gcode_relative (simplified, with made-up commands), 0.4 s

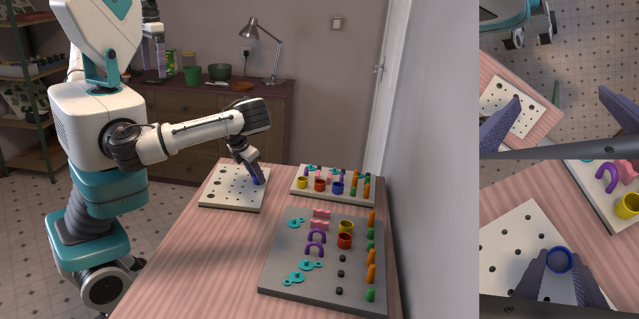R 545 -106 846, 46 0 -89, 1 -100 0, 39. L 309 208 1214, 0 0 -100, 0 100 0, 128. Camera -212 -1112 1555, 50 74 -45, 83 -56 0

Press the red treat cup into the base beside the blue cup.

T1 G91 G1 X0.1 Y-0.2 Z-0.4 A0.1 B0.1 C0.0 S49.7
T2 G91 G1 X0.1 Y0.1 Z0.0
